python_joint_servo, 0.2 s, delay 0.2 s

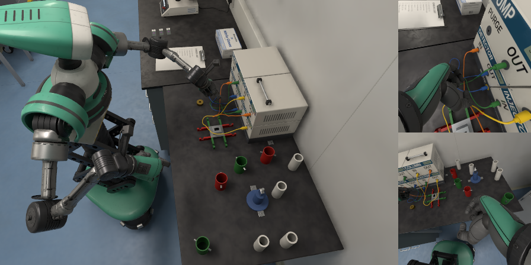R joints 9 60 31 128 92 -93 60, 391 -272 269, -11 67 -73, 94 -16 -30, 14, tips 17 27 106, 17 67 108, 7 44 74, -10 40 66, -21 40 59. L joints 68 36 -61 99 35 -104 169, 599 182 105, 64 -21 -74, 22 -87 44, 14, tips 17 -27 107, 17 -67 108, 6 -44 75, -10 -41 66, -21 -39 60. Torso joints 229. Base. Camera 585 -685 1016, -6 58 -82, 100 9 -1
right.servo_j([0.162, 1.047, 0.549, 2.240, 1.613, -1.626, 1.048])
right.gripper.move(0.014)
right.move_thumb(0.017, 0.027, 0.106)
right.move_index(0.017, 0.067, 0.108)
right.move_middle(0.007, 0.044, 0.074)
right.move_ring(-0.010, 0.040, 0.066)
right.move_little(-0.021, 0.040, 0.059)
left.servo_j([1.180, 0.625, -1.070, 1.720, 0.607, -1.821, 2.952])
left.gripper.move(0.014)
left.move_thumb(0.017, -0.027, 0.107)
left.move_index(0.017, -0.067, 0.108)
left.move_middle(0.006, -0.044, 0.075)
left.move_ring(-0.010, -0.041, 0.066)
left.move_little(-0.021, -0.039, 0.060)
torso.move(0.229)
base.move(0.000, 0.000, 0.000)

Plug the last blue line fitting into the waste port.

right.servo_j([0.160, 1.046, 0.548, 2.240, 1.612, -1.626, 1.047])
left.servo_j([1.161, 0.754, -0.971, 2.014, 0.707, -2.004, 3.008])
left.move_thumb(0.017, -0.026, 0.107)
